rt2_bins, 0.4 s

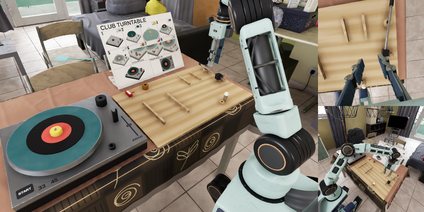R 452 -365 148, 2 0 -100, -7 -100 0, 42. Base. Camera 39 476 583, 52 -58 -63, -73 -69 2

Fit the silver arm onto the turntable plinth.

0 128 86 109 133 143 65 177 128 128 128
